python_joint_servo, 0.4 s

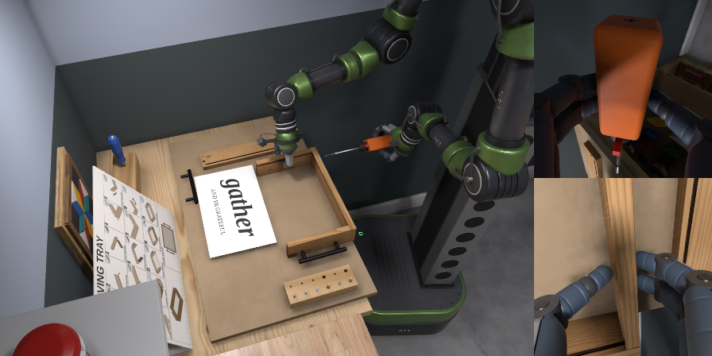R joints -25 15 71 29 -82 96, 499 4 917, 5 -18 -98, 27 -94 19, 20, tips 0 -19 146, 12 18 147, -12 18 147. L joints -82 -23 100 -10 -72 16, 179 -81 889, 36 -64 -68, -16 68 -72, 36, tips 0 28 145, 12 -25 145, -12 -25 145. Torso joints 827. Base. Camera 538 939 1951, 1 -64 -77, -100 1 -3
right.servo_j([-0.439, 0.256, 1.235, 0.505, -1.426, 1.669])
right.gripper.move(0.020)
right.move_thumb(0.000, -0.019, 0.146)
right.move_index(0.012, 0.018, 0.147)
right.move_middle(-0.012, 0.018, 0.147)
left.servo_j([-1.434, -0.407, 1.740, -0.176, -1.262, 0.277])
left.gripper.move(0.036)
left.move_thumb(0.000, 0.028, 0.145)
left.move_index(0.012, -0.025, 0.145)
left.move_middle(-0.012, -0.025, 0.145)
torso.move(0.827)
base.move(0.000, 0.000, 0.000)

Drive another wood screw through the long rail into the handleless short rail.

right.gripper.move(0.000)
right.move_thumb(0.000, 0.005, 0.135)
right.move_index(0.012, -0.001, 0.140)
right.move_middle(-0.012, -0.001, 0.140)
left.servo_j([-1.436, -0.408, 1.743, -0.177, -1.263, 0.279])
left.gripper.move(0.021)
left.move_thumb(0.000, -0.010, 0.127)
left.move_index(0.012, 0.003, 0.133)
left.move_middle(-0.012, 0.003, 0.133)
